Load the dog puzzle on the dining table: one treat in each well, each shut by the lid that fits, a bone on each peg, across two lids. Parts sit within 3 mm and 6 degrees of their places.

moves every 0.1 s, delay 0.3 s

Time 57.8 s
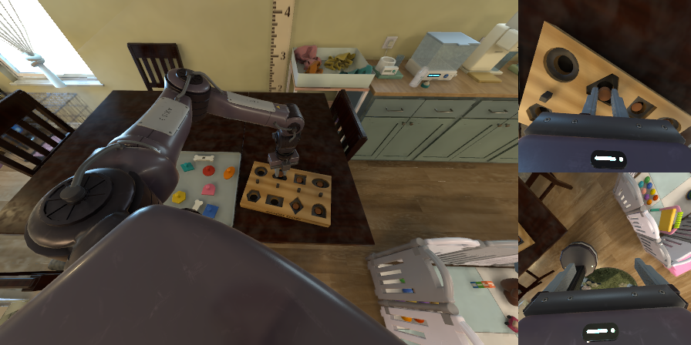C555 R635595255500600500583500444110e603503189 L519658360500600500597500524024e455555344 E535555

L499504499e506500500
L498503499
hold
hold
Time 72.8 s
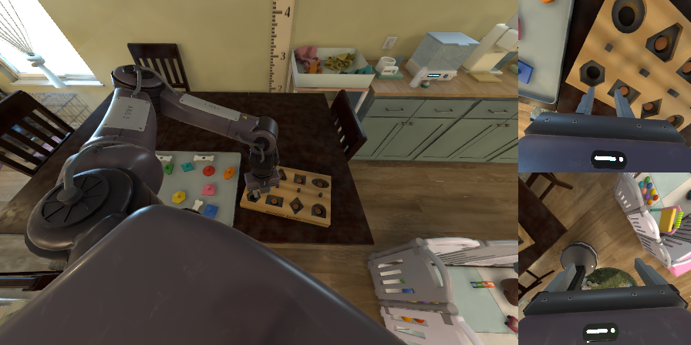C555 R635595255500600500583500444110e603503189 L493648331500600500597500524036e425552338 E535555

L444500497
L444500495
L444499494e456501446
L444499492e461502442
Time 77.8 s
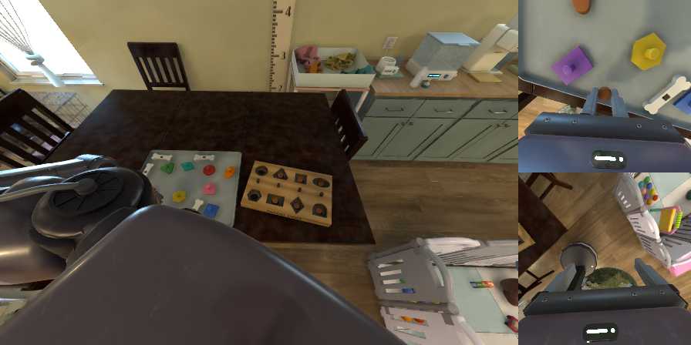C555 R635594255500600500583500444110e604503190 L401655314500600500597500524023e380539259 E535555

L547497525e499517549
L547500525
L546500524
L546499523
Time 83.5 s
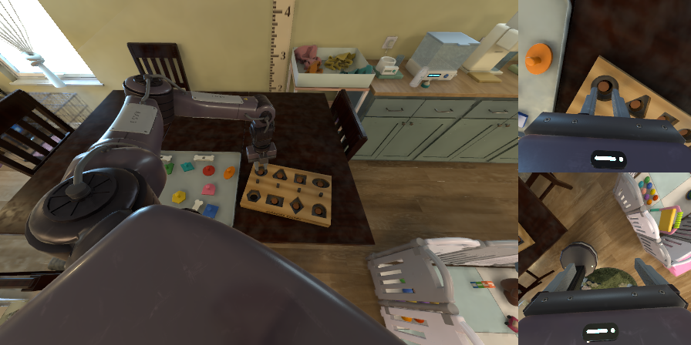C555 R635595255500600500583500444110e603503189 L498654365500600500597500524014e434557341 E535555

hold
L499501499
L498506499
L498511499
L498513499
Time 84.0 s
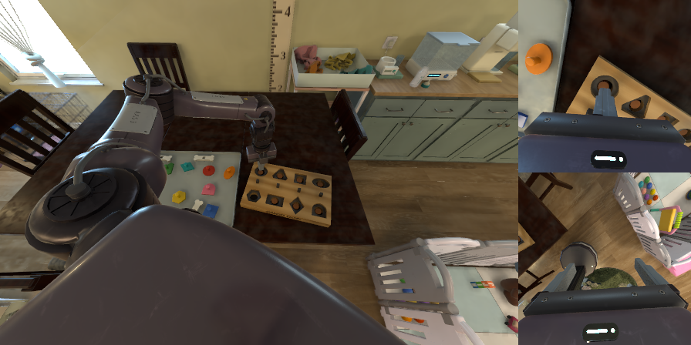C555 R635595255500600500583500444110e603503189 L498654365500600500597500524000e434557341 E535555

L498511499
L499507500
L499505499
L499503499
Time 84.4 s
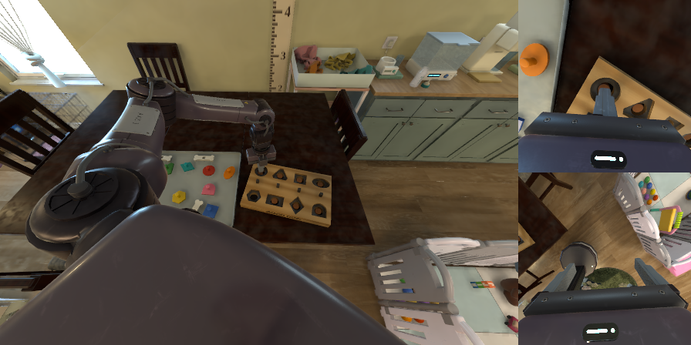C555 R635595255500600500583500444110e603503189 L498659365500600500597500524000e435559341 E535555

L499501499
L500501499
L501501499
L502501499
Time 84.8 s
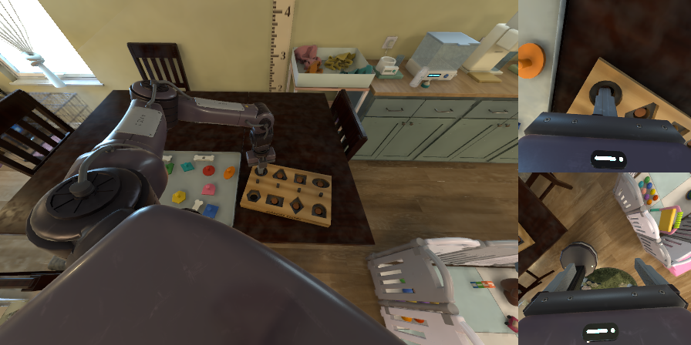C555 R635595255500600500583500444110e603503189 L498661365500600500597500524000e435560341 E535555

hold
L502501499
L502500499
L501498499
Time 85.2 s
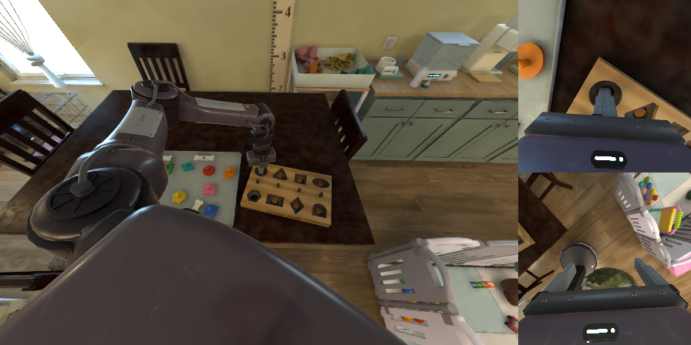C555 R635595255500600500583500444110e603503189 L498661365500600500597500524000e436560341 E535555

L500495499
L500488497
L500483494
L499484492
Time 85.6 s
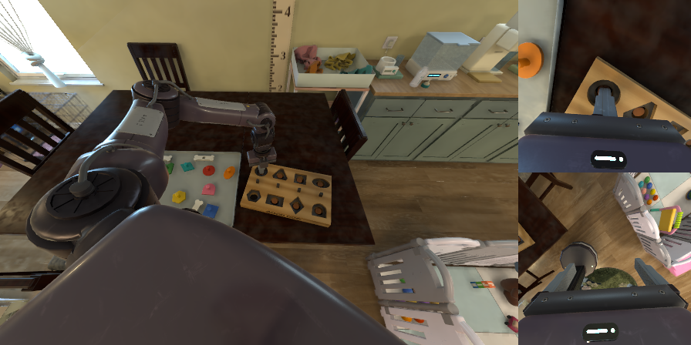C555 R635595255500600500583500444110e603503189 L498660365500600500597500524000e436560341 E535555

L499488493
L499494495
hold
hold
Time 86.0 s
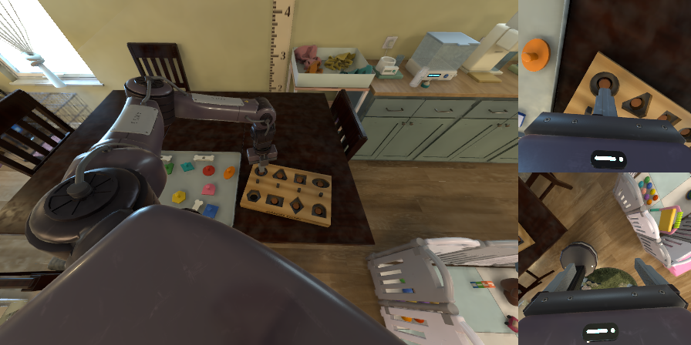C555 R635595255500600500583500444110e603503189 L499654363500600500597500524000e434558341 E535555

hold
L491491498500499500536
L480483496
L466484494e470488491
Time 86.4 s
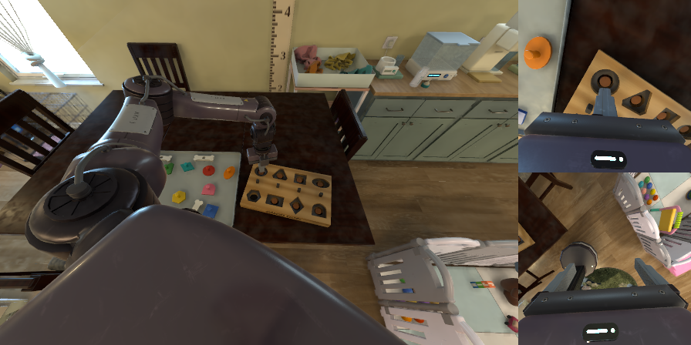C555 R635595255500600500583500444110e603503189 L498653362500600500597500525000e433558341 E535555

L455491492
L450497491500499500500
L449499492
L449500492500499500500
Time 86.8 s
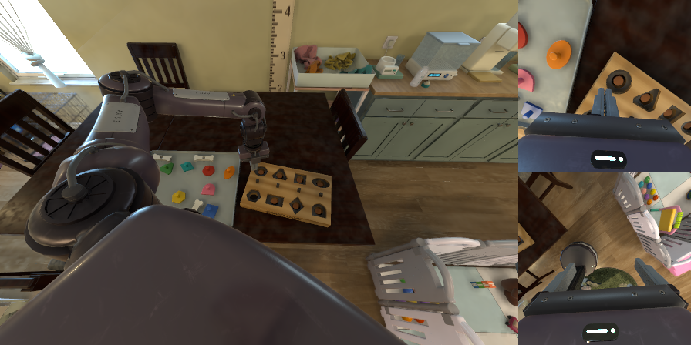C555 R635594255500600500583500444110e602503189 L485648360500600500597500525016e420553336 E535555

L450500492500499500500
L450500491
L450499491500499500500
L450499491
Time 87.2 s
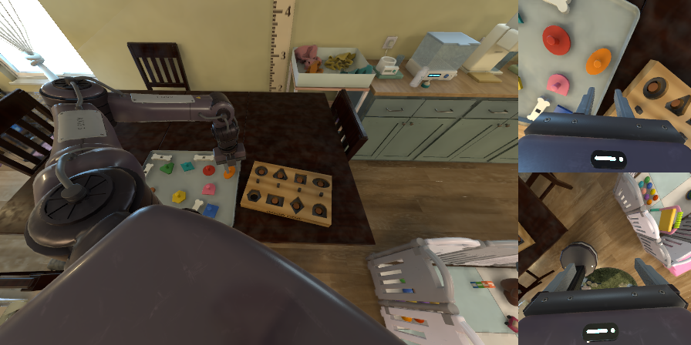C555 R635594255500600500583500444110e603502189 L464648356500600500596500527036e403552324 E535555

L450499491500499500500
L450500491
L450500491500499500500
L450500491
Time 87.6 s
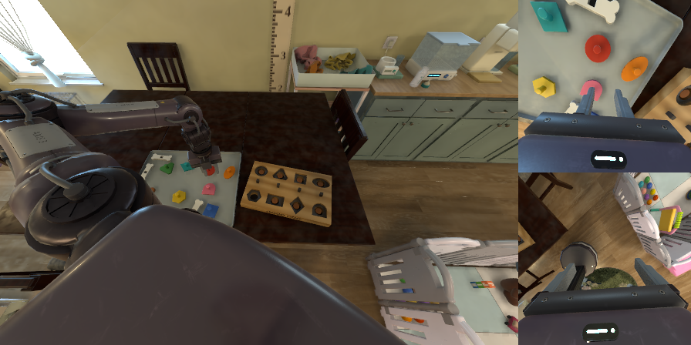C555 R635594255500600500583500444110e603502189 L442648353501600500596499528036e390550308 E535555

L450499491500499501500
L450499491e490497472
L450500491500499500500e492498473
L450501491e494496476
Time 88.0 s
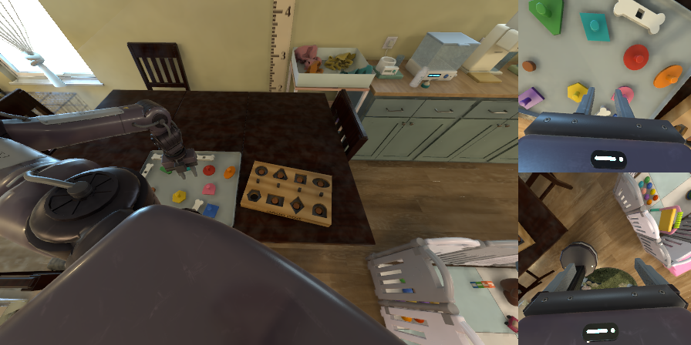C555 R635594255500600500583500444110e603503190 L417648349500600500596500529036e383547293 E535555

L450502491500499500500e496494481
L452504492e498496487
L455507492500499500500e498498489
L464510493
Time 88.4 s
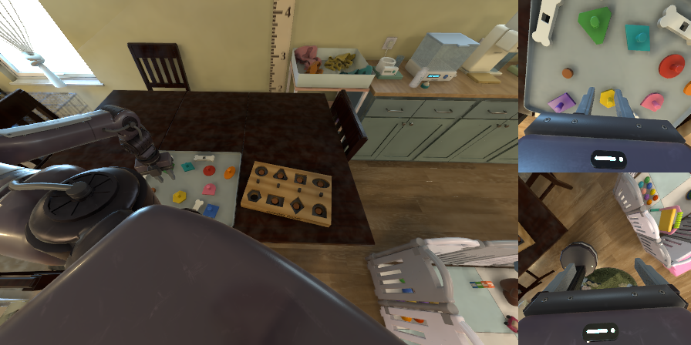C555 R635595255500600500583500444110e604503190 L398649345501600500595499531036e380546282 E535555

L475512495500499501500
L486511497
L495508498500499500500
L499504498501499500500
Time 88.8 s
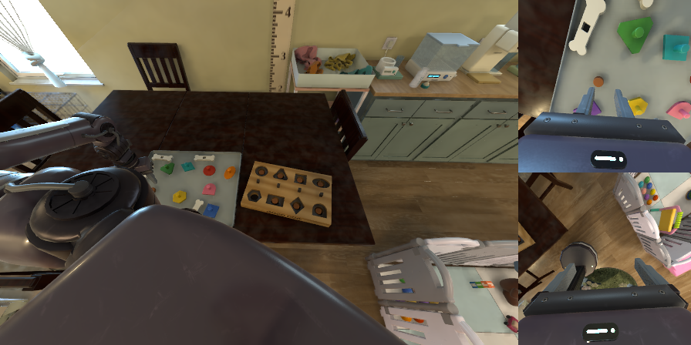C555 R635595255500600500583500444110e604503190 L382653343500600500595500532036e380545280 E535555

hold
hold
hold
hold
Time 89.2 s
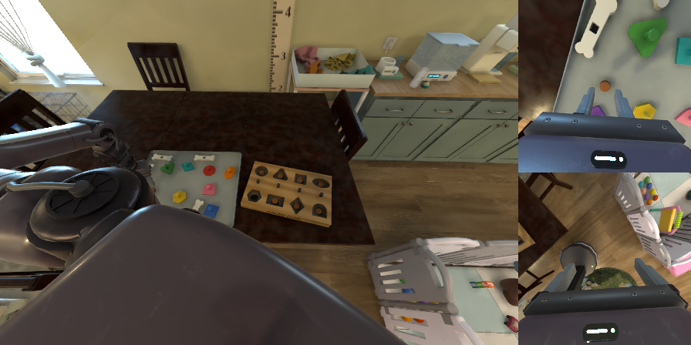C555 R635595255500600500583500444110e604503190 L380656342500600500594500533036e380546280 E535555

hold
L501499499
L502499499
hold
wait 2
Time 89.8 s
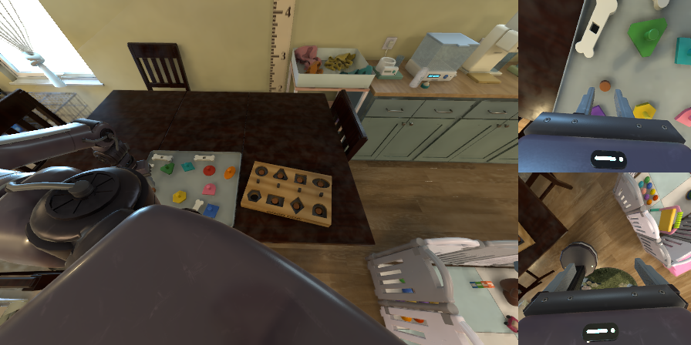C555 R635595255500600500583500444110e604503190 L380656342500600500594500533036e380546280 E535555

L500508499
L500517499
L500519499
L500517499
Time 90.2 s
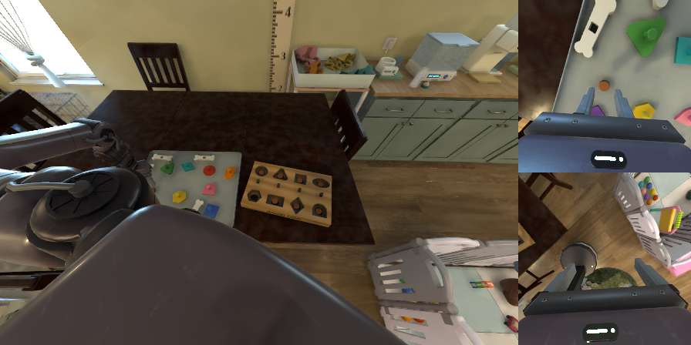C555 R635595255500600500583500444110e604503190 L381657342500600500594500533036e380546281 E535555

L500512499500500500500
L500506499
hold
L500500498
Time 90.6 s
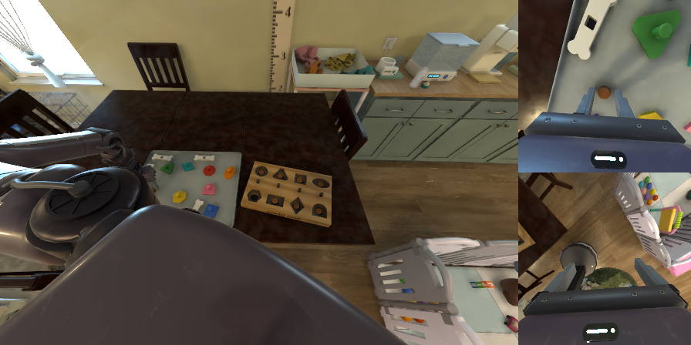C555 R635595255500600500583500444110e604503190 L381665342500600500595500533036e381547285 E535555

L500499498
hold
hold
hold
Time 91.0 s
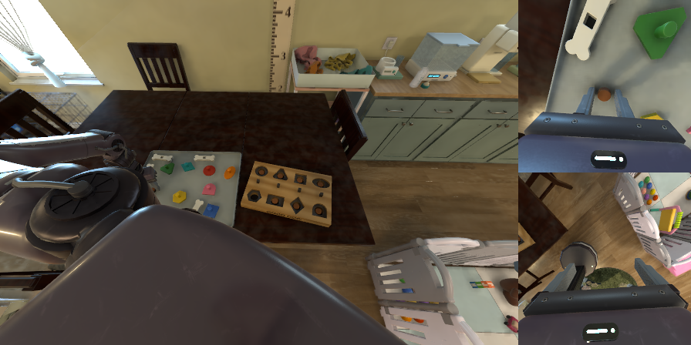C555 R635595255500600500583500444110e604503190 L381666342500600500595500533036e381547286 E535555

L500499499500500500486
hold
hold
hold
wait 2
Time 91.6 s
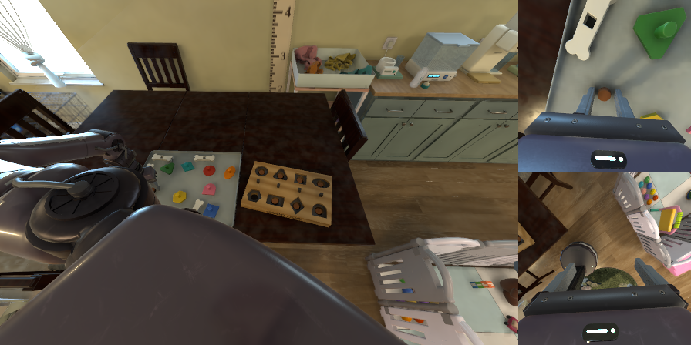C555 R635595255500600500583500444110e604503190 L381666342500600500594500533024e381547286 E535555

L500492499e499502495
L501480498
L507469498500499500500
L517462496500498500500
L530466496500498500500
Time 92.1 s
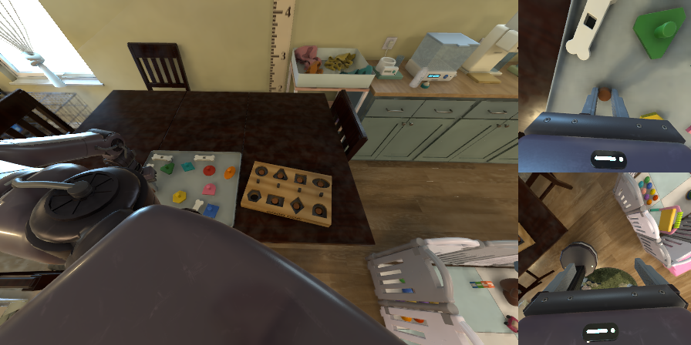C555 R635595255500600500583500444110e604503190 L381663342500600500594500533024e380547283 E535555

L542478495500498500500e499502494
L550489496500498500500e500505503
L552496496500498500500e501506510
L552499495500498500500
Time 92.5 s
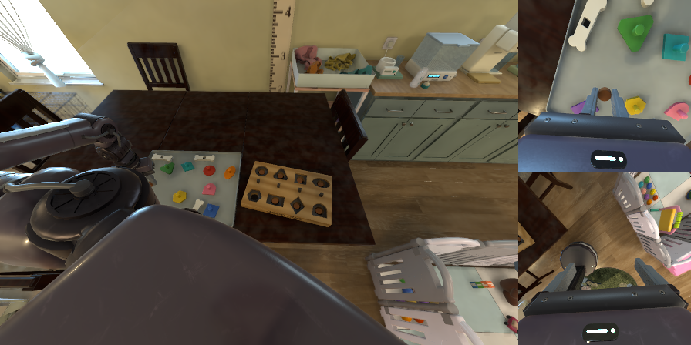C555 R635595255500600500583500444110e604503190 L390649342500600500594500535024e379545277 E535555

L552500494500498500500
L553500494500498499500
L552500494499497499500
L552499494
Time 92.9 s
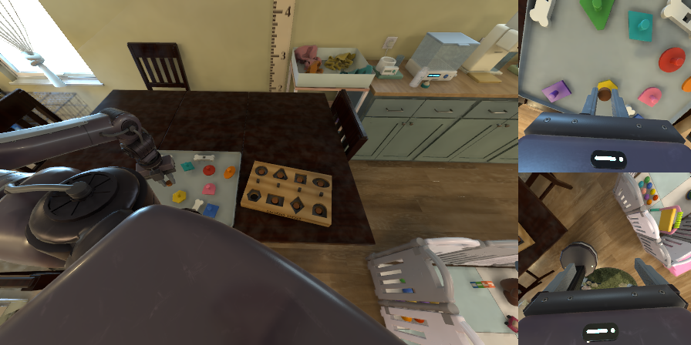C555 R635594255500600500583500444110e603502190 L413647340500600501592500538024e380546283 E535555

L552499494500498500500
L552499494500497500500
L552499495
L552499495500498499500
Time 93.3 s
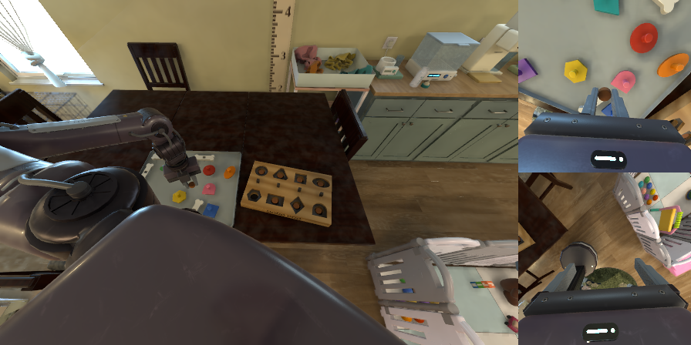C555 R635594255500600500583500444110e603502190 L436647338500600500591500541024e385548298 E535555

L551500495500497500500
L551500494500497500500e540504545
L552499495e544500542
L550501496501498499500e547502536
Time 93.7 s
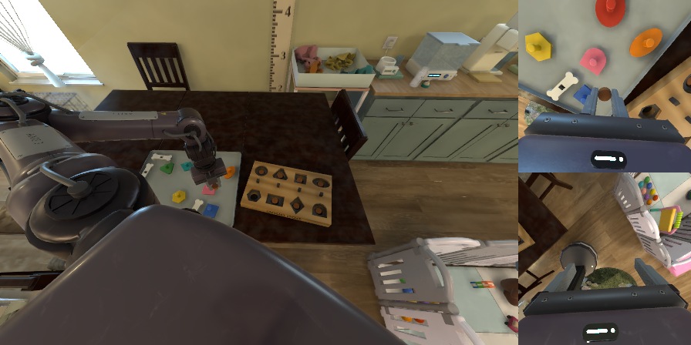C555 R635594255500600500583500444110e603502190 L459647337500600500590500545024e396552317 E535555

L547507494500497500500e547507531
L537513495
L524518497
L511518498
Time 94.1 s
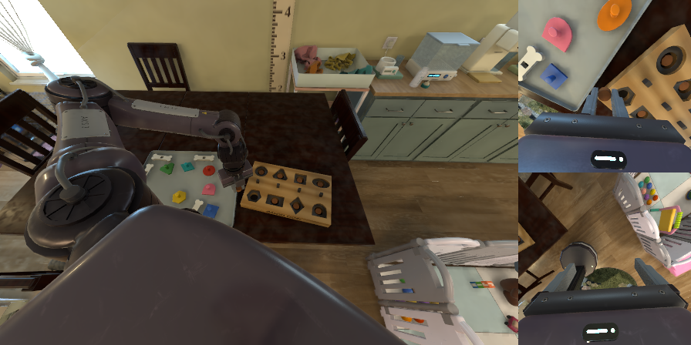C555 R635595255500600500583500444110e603502189 L481648335500600500588500548024e415553334 E535555

L502513499
L499508499
hold
L499500500
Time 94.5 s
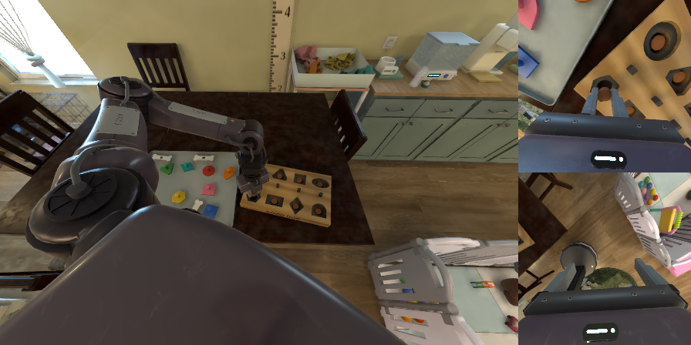C555 R635595255500600500583500444110e603503189 L491656334500600500587501549024e423557337 E535555

hold
hold
hold
hold
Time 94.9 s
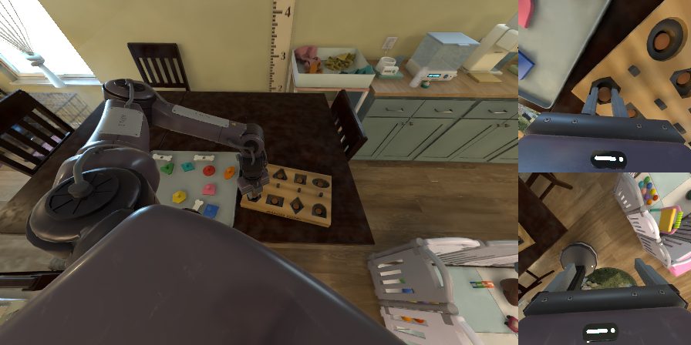C555 R635595255500600500583500444110e603503189 L491657334500600500587500549024e424558337 E535555

L498499499
hold
hold
hold
L499500500
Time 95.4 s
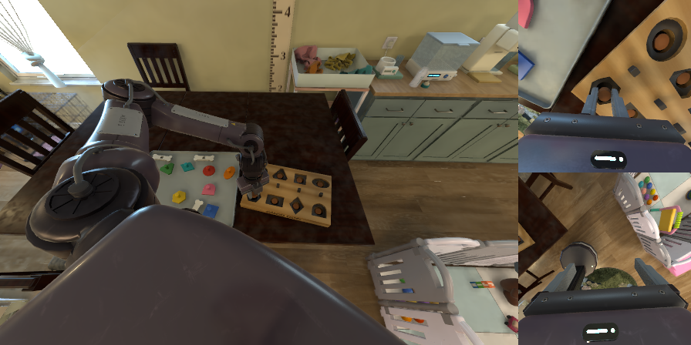C555 R635595255500600500583500444110e603503189 L491657334500600500587500549024e423558337 E535555

L498501500
L498502500
L499504500
L499505499
L499505499
L499503499
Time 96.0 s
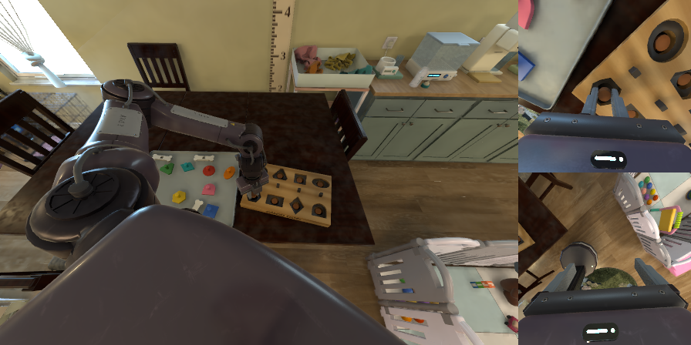C555 R635595255500600500583500444110e603503189 L490658335500600500587500549024e423558337 E535555

L499501499
hold
hold
L500500499500500500503
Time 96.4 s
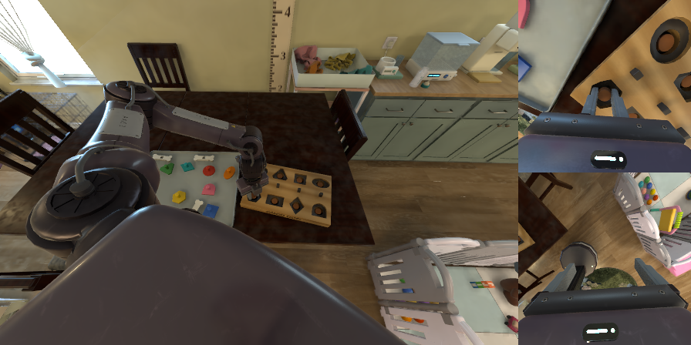C555 R635595255500600500583500444110e603503189 L490660334500600500587500549024e424559337 E535555

hold
L499499500
hold
L499495499
L499488499
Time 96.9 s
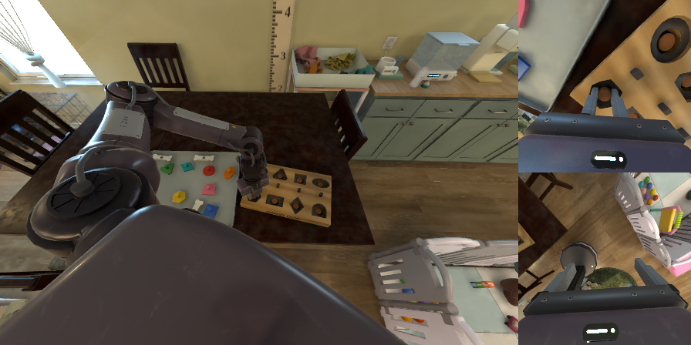C555 R635595255500600500583500444110e603503189 L490660334500600500587500549024e424559337 E535555

L499485500
L499488499
L499493499
hold
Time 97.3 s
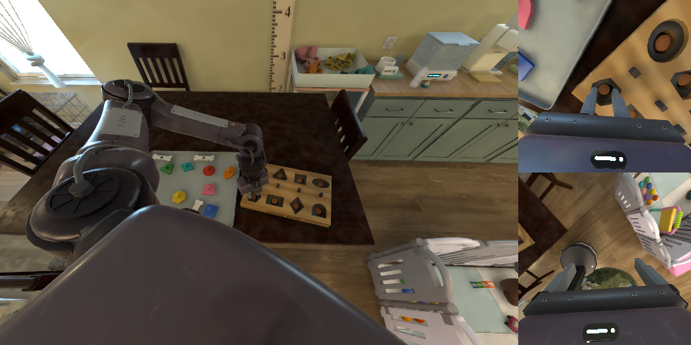C555 R635595255500600500583500444110e603503189 L490656334500600500587500549027e423557337 E535555

hold
hold
L499499499500500500473
hold
hold
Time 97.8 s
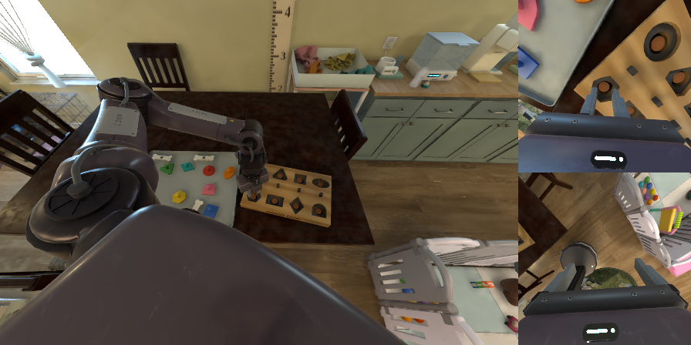C555 R635595255500600500583500444110e603503189 L490654334500600500587500549027e422557337 E535555

hold
hold
hold
L499503499
L499510499
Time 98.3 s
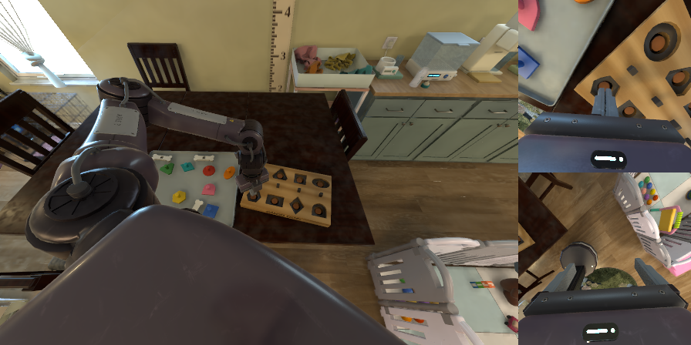C555 R635595255500600500583500444110e603503189 L490654334500600500587500549000e422557337 E535555

L499513499
L499512499
L498509499
L499506499
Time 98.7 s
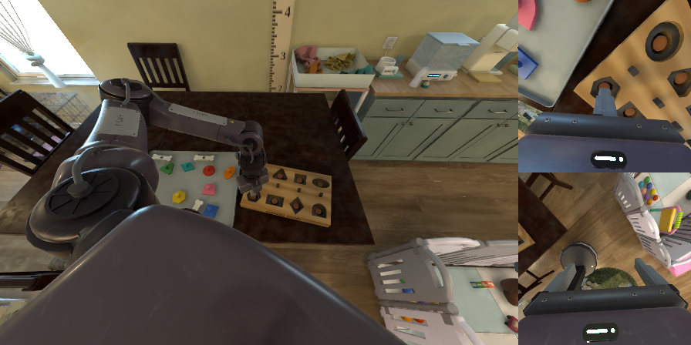C555 R635595255500600500583500444110e603503189 L490657334500600500587500549000e423558337 E535555

L499504499
L499502499
L500501499
hold
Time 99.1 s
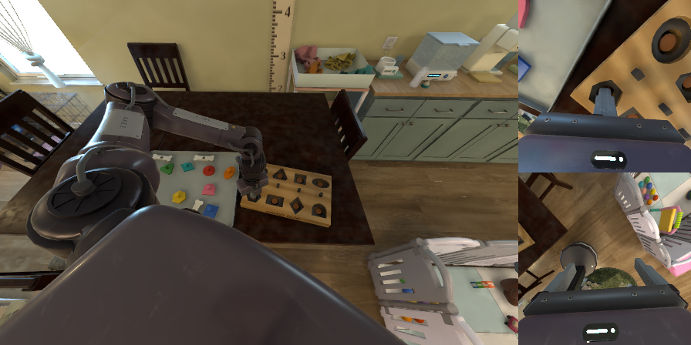C555 R635595255500600500583500444110e603503189 L490661334500600500587500549000e424560337 E535555

L501501499
L502501499
hold
L502501499
L501500499
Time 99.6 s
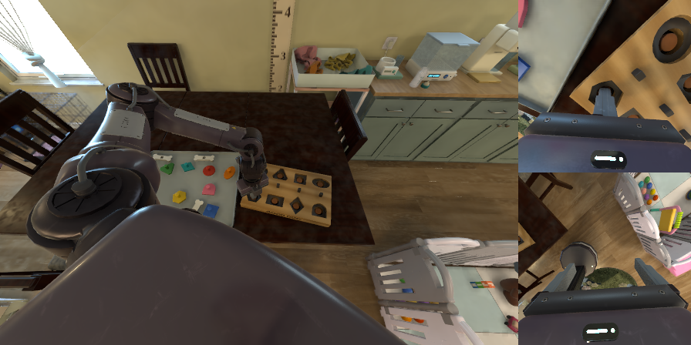C555 R635595255500600500583500444110e603503190 L491661334500600500587500549000e425560338 E535555

L501497499
L501492498e501493502
L501485496e500491502
L501483494
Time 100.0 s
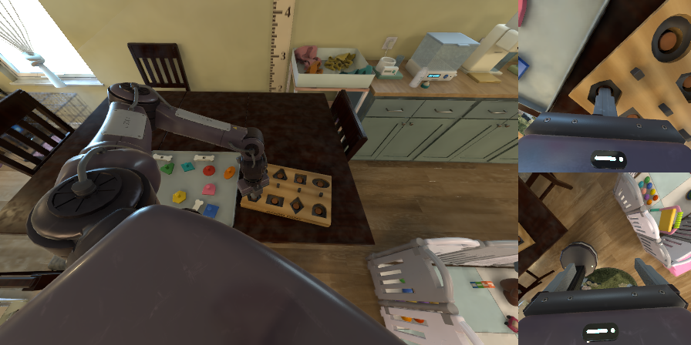C555 R635595255500600500583500444110e603503189 L491661334500600500587500549000e425560338 E535555

L501486493
L500491494
hold
hold
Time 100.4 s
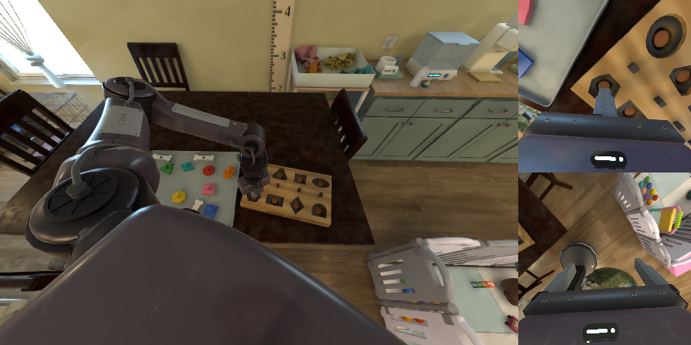C555 R635594255500600500583500444110e603502189 L492655332500600500587500549000e424556338 E535555

hold
hold
L491491497500498500534
L482483494500497500500
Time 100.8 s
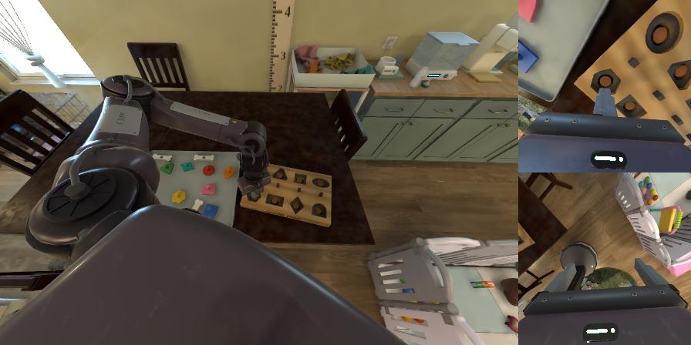C555 R635594255500600500583500444110e603503189 L492653332500600500587500549000e424556338 E535555

L471485492501497499500
L462492490501497500500
L459497489500497500500
L459500490499497500500
